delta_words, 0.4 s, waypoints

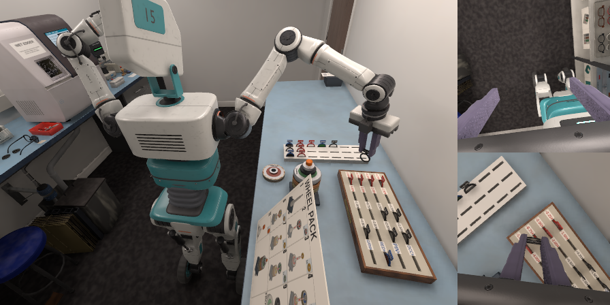R 450 524 600, 21 97 11, 52 -2 -85, 25. L -350 267 991, 0 100 0, 98 0 -20, 128. Base. Camera 700, -7 62 78, 99 11 0

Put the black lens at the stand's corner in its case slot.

R left 44 down 15 near 112 cw 28 tipleft 3 close 25 L right 0 B500500500
